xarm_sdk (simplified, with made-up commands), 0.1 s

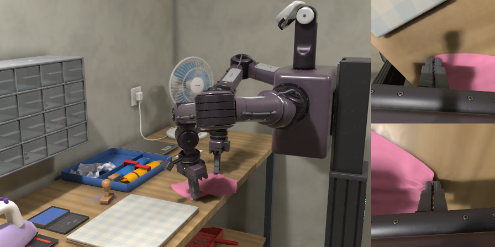R 358 -9 841, 1 9 -100, 15 -98 -9, 2. L 343 241 842, -6 -17 -98, 84 -54 4, 2. Base. Camera -156 1450 1405, 39 -89 -24, -92 -40 -1
right.set_servo_cartesian([357.6, -8.6, 841.2, -174.9, -1.2, 8.7])
right.set_gripper_position(13)
left.set_servo_cartesian([343.5, 241.2, 841.6, 177.5, 10.3, 56.6])
left.set_gripper_position(14)
base.move(0.0, 0.0, 0.0)

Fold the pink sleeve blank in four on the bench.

right.set_servo_cartesian([336.8, -15.0, 841.7, -175.3, 0.3, 5.2])
right.set_gripper_position(0)
left.set_servo_cartesian([338.2, 235.6, 840.9, 177.5, 10.4, 53.1])
left.set_gripper_position(22)
base.move(-0.1, 0.0, 0.0)
